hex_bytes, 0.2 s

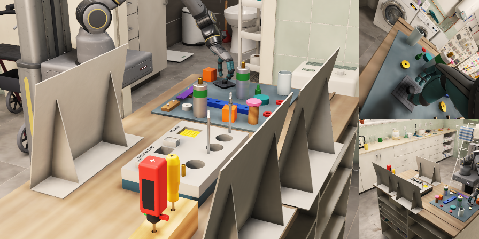R 160 640 1922, 0 100 0, 54 0 -84, 33, tips 13 17 104, 18 62 105, 3 62 105. Base. Camera 689, -1 39 92, 100 1 0

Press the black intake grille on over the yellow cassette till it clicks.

80C81187D800800800962800800800800800800800800800800800800
